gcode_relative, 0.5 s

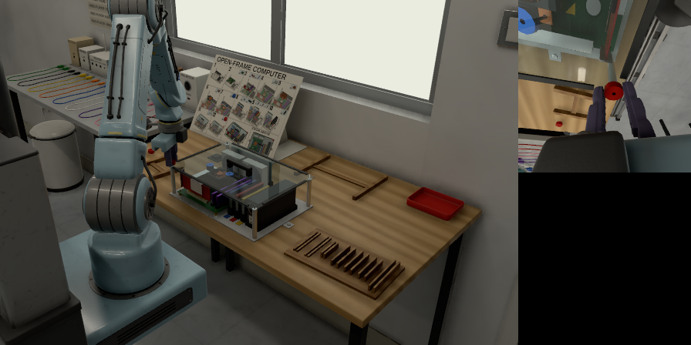R 401 291 114, 0 0 -100, -91 -42 0, 22. Base. Camera -356 -781 742, 64 62 -46, 70 -72 0

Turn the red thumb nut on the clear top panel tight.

G91 G1 X-0.2 Y-1.5 Z-0.1 A0.0 B0.1 C-9.7 S15.9
